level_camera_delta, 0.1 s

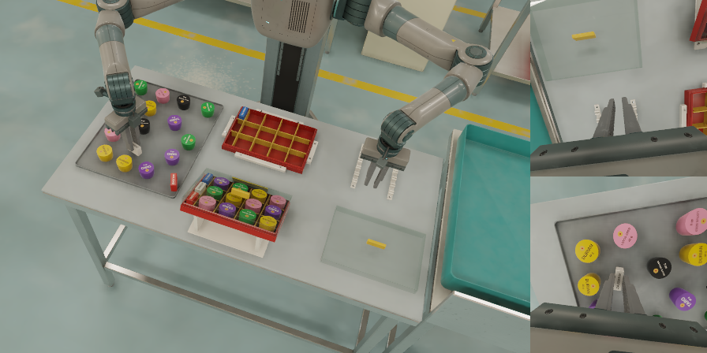R -329 1236 978, 0 100 0, 58 0 82, 18. L 429 1175 830, 0 100 0, -95 0 31, 17. Base. Camera 1277, 7 81 58, 100 -8 0

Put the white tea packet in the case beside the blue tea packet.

R501493501500500500495 L500500500 B500500500
